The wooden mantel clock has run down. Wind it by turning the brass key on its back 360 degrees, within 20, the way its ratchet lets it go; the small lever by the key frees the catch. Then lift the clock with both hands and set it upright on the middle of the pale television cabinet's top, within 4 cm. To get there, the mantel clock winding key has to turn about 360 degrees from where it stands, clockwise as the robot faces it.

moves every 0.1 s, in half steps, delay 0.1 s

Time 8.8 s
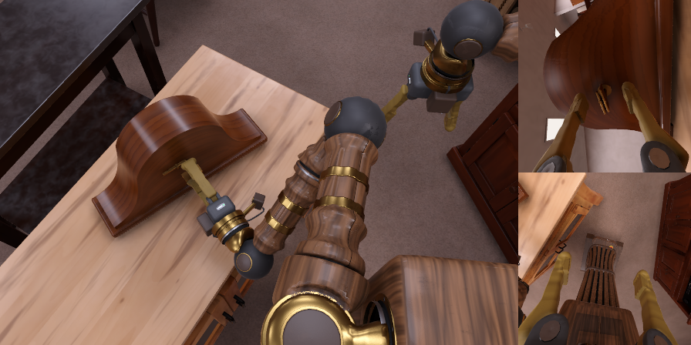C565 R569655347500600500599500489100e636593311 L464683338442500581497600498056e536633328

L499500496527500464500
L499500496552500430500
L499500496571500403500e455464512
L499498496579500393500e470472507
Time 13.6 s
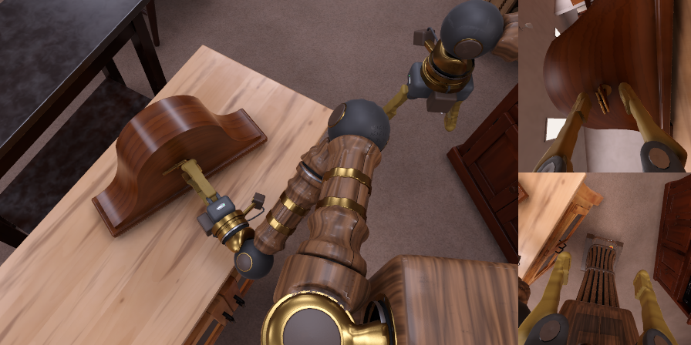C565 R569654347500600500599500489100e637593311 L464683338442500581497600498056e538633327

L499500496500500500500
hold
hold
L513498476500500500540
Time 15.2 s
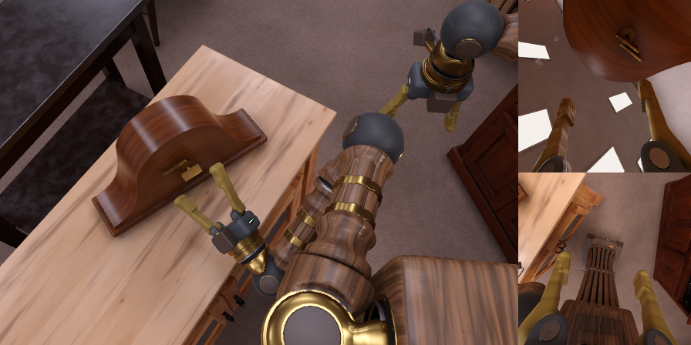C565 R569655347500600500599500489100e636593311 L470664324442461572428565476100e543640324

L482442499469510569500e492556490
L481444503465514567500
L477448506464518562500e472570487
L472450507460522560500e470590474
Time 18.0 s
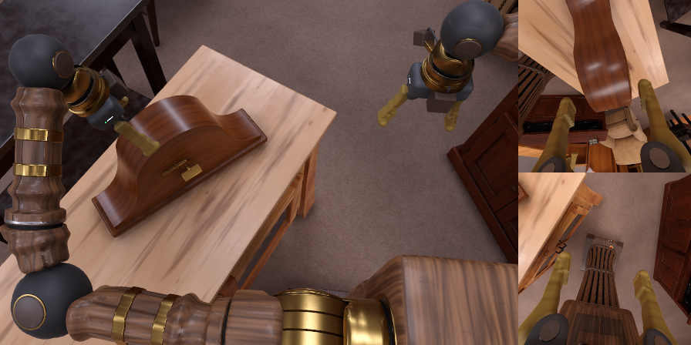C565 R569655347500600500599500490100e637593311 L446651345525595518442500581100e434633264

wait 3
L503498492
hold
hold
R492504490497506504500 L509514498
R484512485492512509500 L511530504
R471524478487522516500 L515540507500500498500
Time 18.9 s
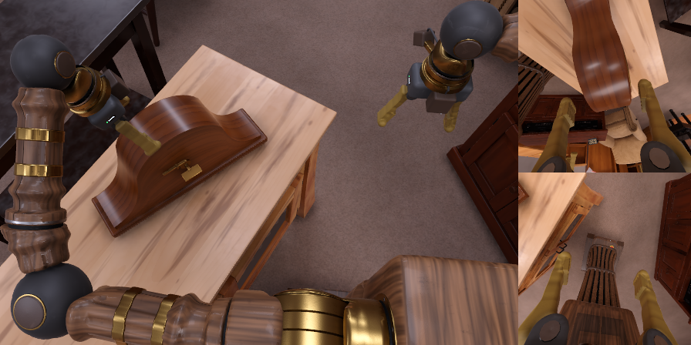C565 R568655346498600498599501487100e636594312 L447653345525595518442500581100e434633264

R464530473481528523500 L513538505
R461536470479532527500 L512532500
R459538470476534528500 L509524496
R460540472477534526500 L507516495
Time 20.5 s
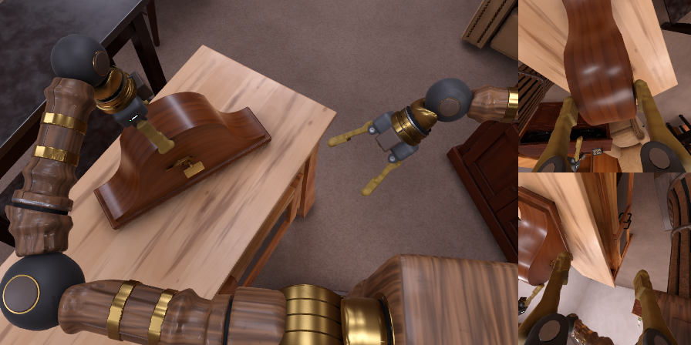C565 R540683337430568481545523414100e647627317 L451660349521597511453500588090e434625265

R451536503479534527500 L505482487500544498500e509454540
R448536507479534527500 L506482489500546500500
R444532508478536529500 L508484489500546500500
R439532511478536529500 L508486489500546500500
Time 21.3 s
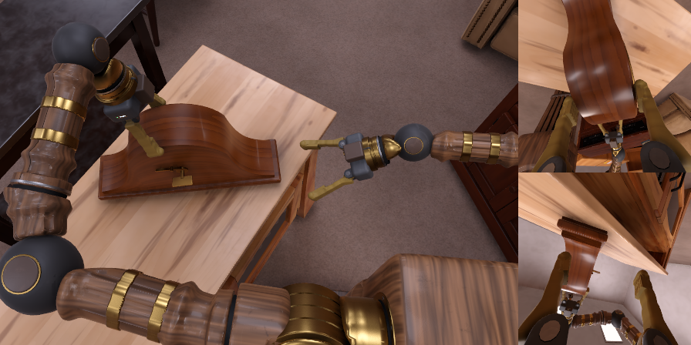C565 R520695343409542498505507400100e638651315 L453660349524597501500499600090e435620270

R451514513487524518500 L504486491498526500500
R470504507492516511500 L498490491500516498500
R486500499 L491496492499506494500
L489500496498500489500
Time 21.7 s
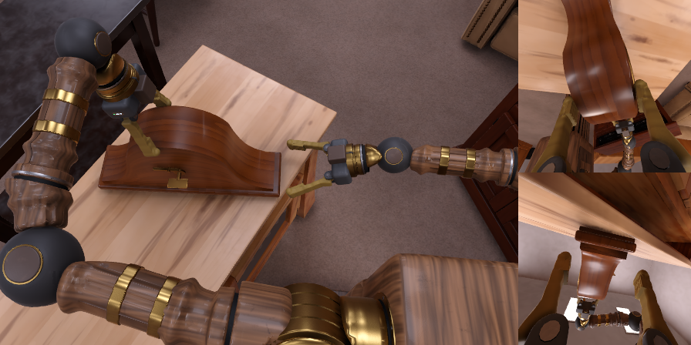C565 R514697346406534505494500400100e633658312 L453660348525597498511500599090e435619271

L486506499498494487500
hold
L489506496503494494500
hold
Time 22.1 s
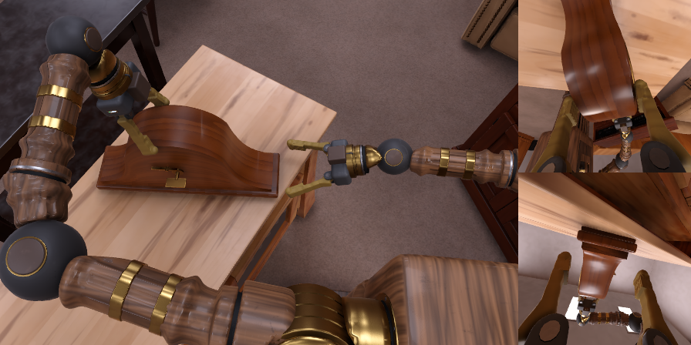C565 R514697346406534506494500400100e633658312 L452660349530595496509501600090e436618273

hold
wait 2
R495494495
R495492493
hold
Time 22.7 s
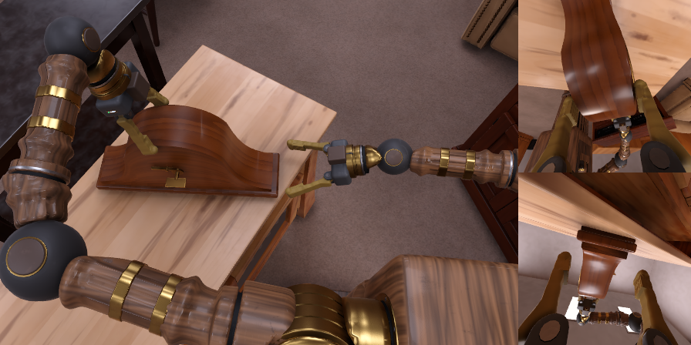C565 R514697345406534506494500400100e633658312 L452660349531595496509501600089e436618272

hold
hold
R471504501502500498500e459522488
R446512504504500499500e430532483
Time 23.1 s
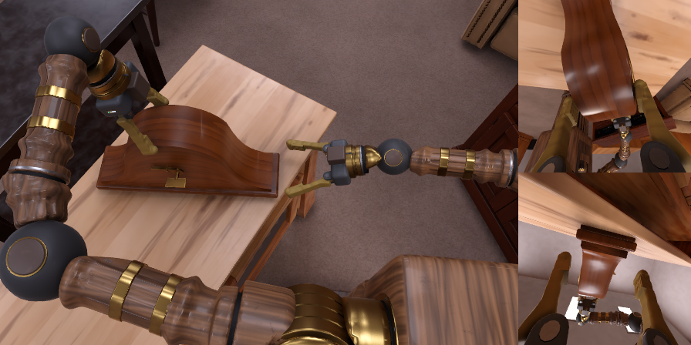C565 R513697346406534506494500400100e632658312 L452660349531595496509501600089e436618272

R433516502e415536476
R439516499e422536473
R456512498e437528476
R470508496
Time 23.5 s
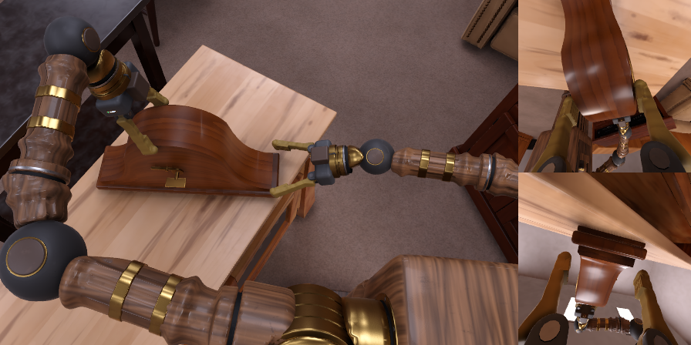C565 R504700347406534506494501400100e620661310 L452660349531595496509501600089e436618272

R482504497
R489500496
hold
hold
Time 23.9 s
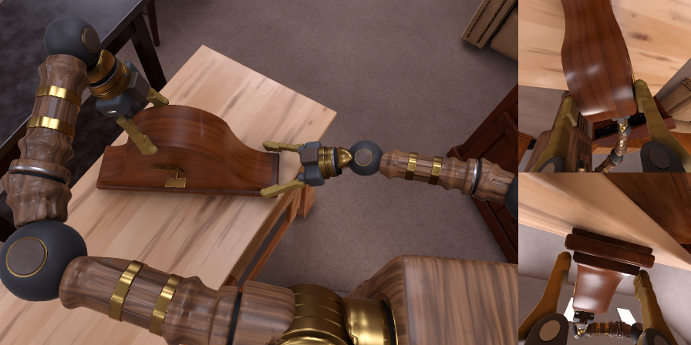C565 R501702347406534506494501400100e617662309 L452660349531595496509501600089e436618272

hold
R499494494502500498460
R499494494502500498460
R499494496502500500460
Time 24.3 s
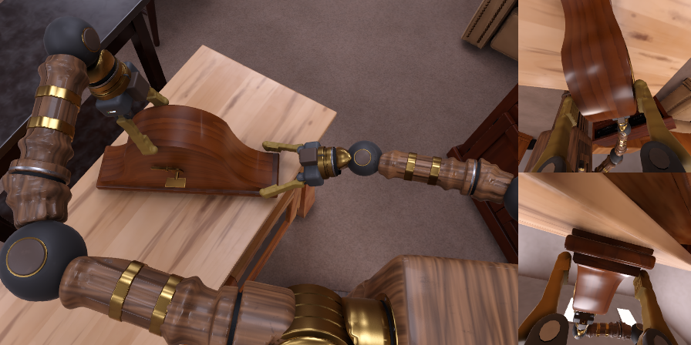C565 R501702347406534506494502400094e617662309 L452660349531595496509501600089e436618272

R499494496502500500490
R499492494500500500490 L493504493
R498482489500500500490 L492492488
R495468483 L491478484
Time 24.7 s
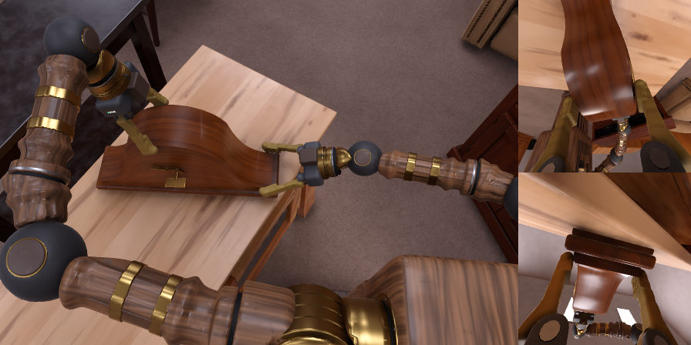C565 R501702347406534506494502400094e617662309 L452660349531595496509501600089e436618272

R491448470 L487460469502498500500
R488434455 L488442455
R483434438 L489436441500498500500
R480442431 L488442433
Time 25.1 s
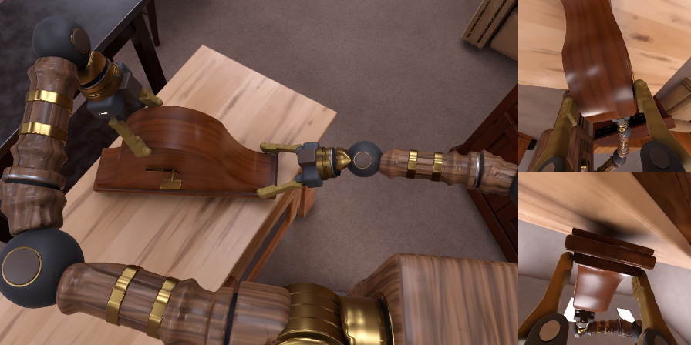C565 R499695343406534506494501400094e619652313 L449655345531595497509501600089e435621269

R484460444498498500500 L490462445
R490472464 L494466466
R495482481
hold
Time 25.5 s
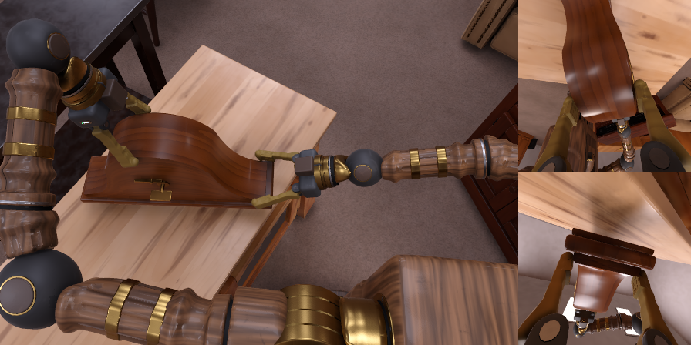C565 R497690336406535506494501400093e617644315 L447650338530595496508501600089e434624265

hold
hold
hold
R500490488
Re508546489
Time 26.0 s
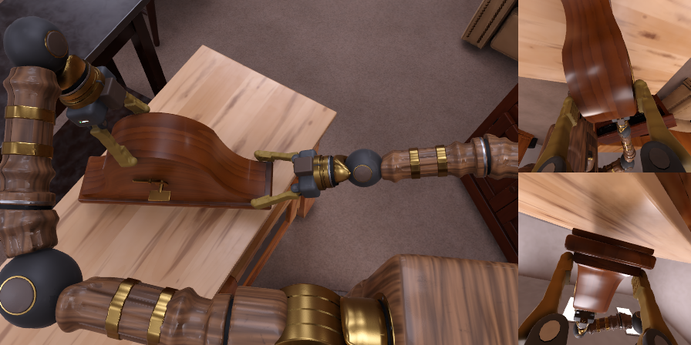C565 R497690336406534506494501400093e617644315 L447650338530595496508502600089e434623266

hold
R501490486e515568483
Re514584478
R501490482e515596472 L502486488
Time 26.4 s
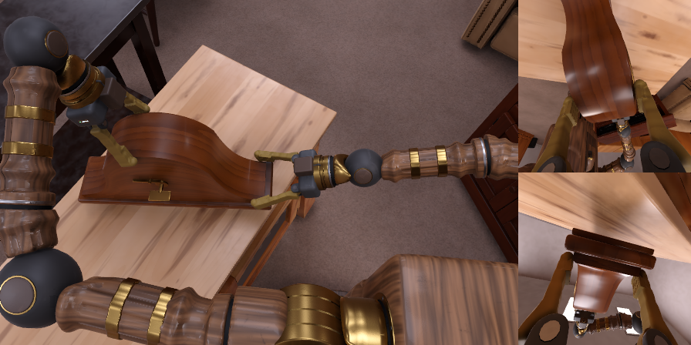C565 R497690336406534505494500400093e618646315 L447650338530595496508502600089e434623266

R496488455e516594470 L496480467
R489486427500500502500e508568477 L492476444
R487486418e504550480 L489478437500502500500
R490490425e503536484 L492484444
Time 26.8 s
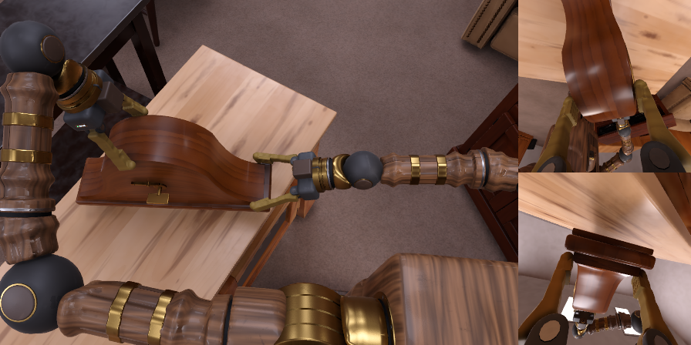C565 R495690331406535506495501400093e619659311 L446649334530595497508501600089e433628262

R494494444 L496490457e498492498
R493498448e496498499 L495492460e498476489
R492498446e495512493 L492490454e499472486
R489504439500498502500e492526486 L492498446e498482477
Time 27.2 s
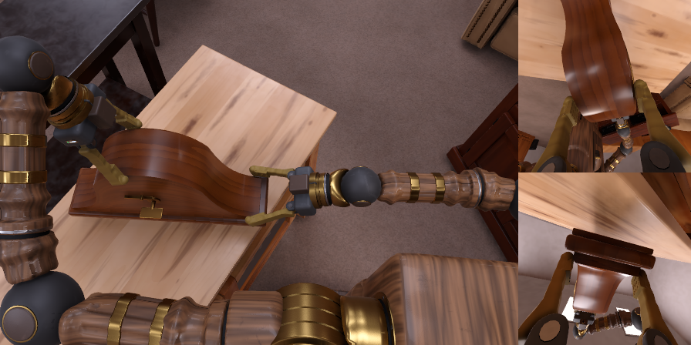C565 R494690325406534506494501400093e619665308 L445648328530595497508501600089e433629257

R487514437500500502500 L491506439500502500500e497492471
R487528437 L491520441500502502500e501508472
R487540439497500504500 L492532444e501514474
R491546451 L494538456e502518490
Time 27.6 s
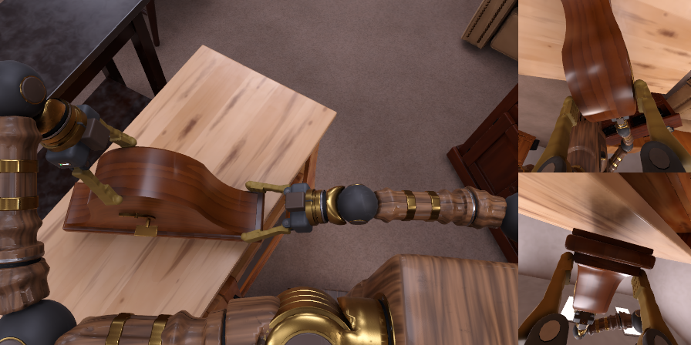C565 R491693317406534507494501400093e617675301 L443652319529596497508501600089e432632248

R494544466 L499536473e501516504
R497532481 L501526486e501514516
R500522488 L502516490
R500510490 L503504492
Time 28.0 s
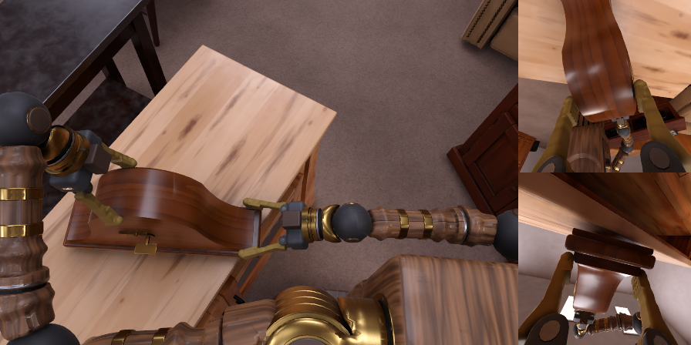C565 R490701313406533506494501400093e617679297 L442659316529596496508501600089e433637245

R502502490500500500510 L503498494
hold
hold
L503494494500502500500
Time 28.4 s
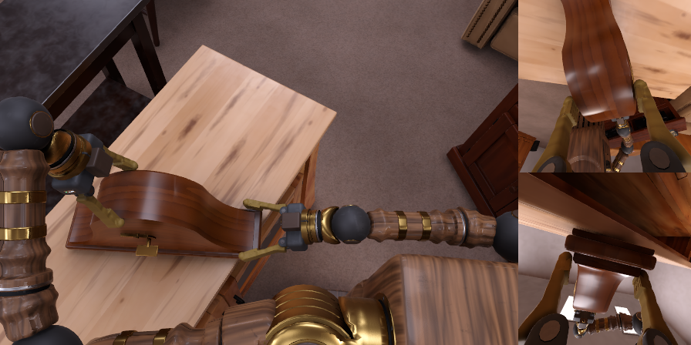C565 R490702312406533506494501400100e616679297 L442660315529596496508501600089e433637245

hold
R516494491 L497494493
R532488490500500500500 L487496494
R551482489 L472496495
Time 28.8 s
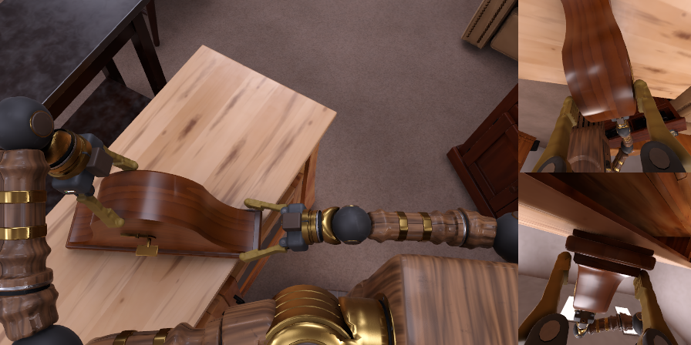C565 R492701313406533507493500400100e618679297 L442660315529596496508501600089e433637245

R561478487 L454496498
R551482489 L440496497
R530488489 L435494498
L443494498
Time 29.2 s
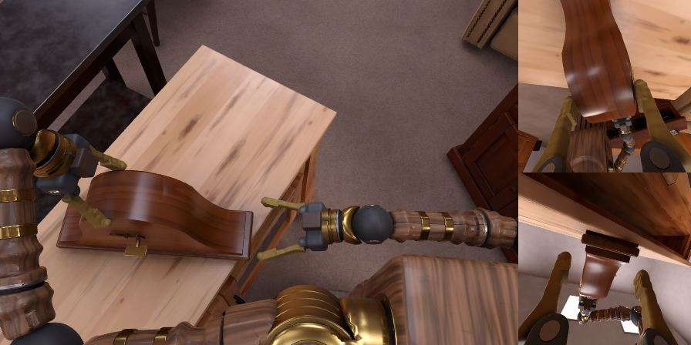C565 R501699312406533507493500400100e627680298 L434660316530595496510501600090e433636246

L453492499
L470492498
hold
R501498492500500500500
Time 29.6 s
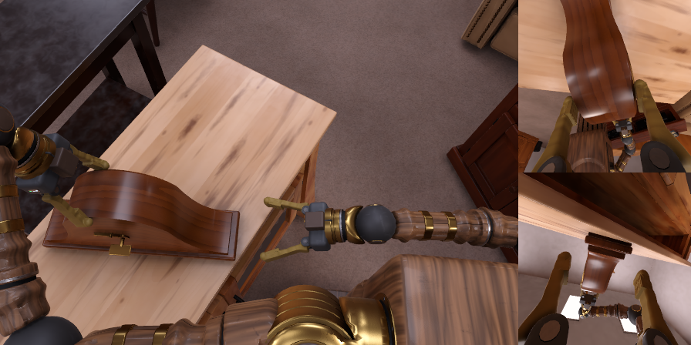C565 R501698312406533507493500400100e627680298 L428661316529596496509501600090e433635247

hold
hold
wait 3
R502500490
hold
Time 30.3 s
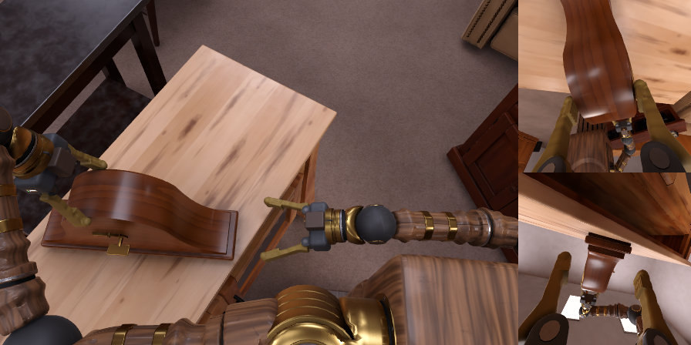C565 R501698312406533507493500400100e627680297 L428661316529596496509501600089e433635247

R502502490
hold
hold
hold
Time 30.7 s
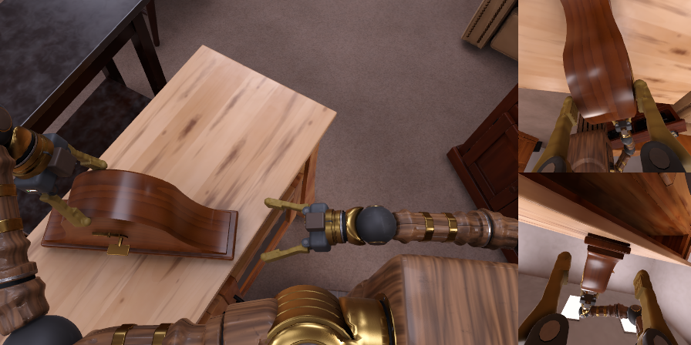C565 R501699311406533507493500400100e627681297 L428661316529596496509501600089e433635247

R501498492 L499492496500500500511
L501500494
hold
hold
hold
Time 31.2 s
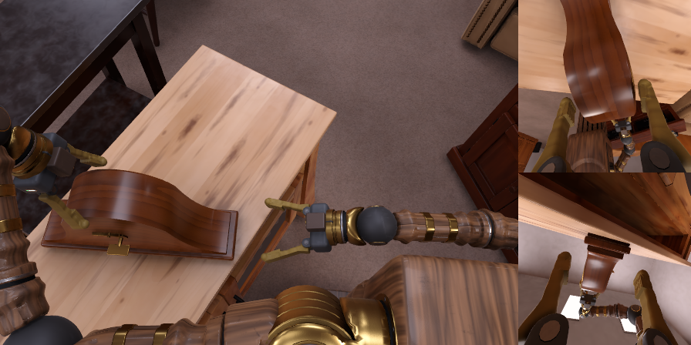C565 R501699311406533507493500400100e628681297 L428660316529596496509501600100e433635247

hold
hold
R499494494 L500494498
R499480494e501466516 L500480498e497462526
R499460492e501448516 L500460498e497442526
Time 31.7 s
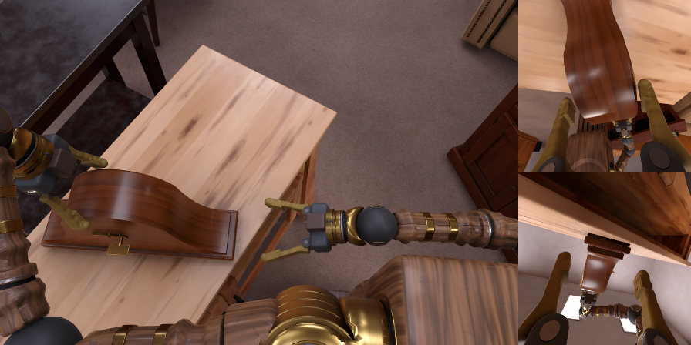C565 R501698311406533507493500400100e627680297 L428660316529596496509501600100e433635247

R499442492e503432517 L501442496e497428526
R499434492e502424521 L501432496e496426530
R499440492e503426519 L501438496e498430530
R499442492e503426519 L501442496e498430530
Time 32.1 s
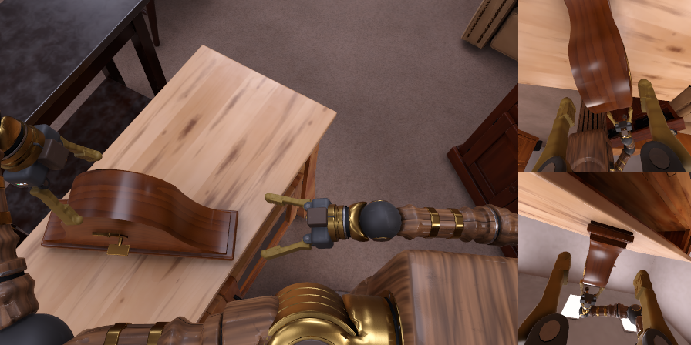C565 R501689311406533507493500400100e627672297 L428651316529596497509501600100e433625247

R499450492e503428517 L501450494e499432528
R499462492e503432515 L501462494e498436524
Re503450515
hold
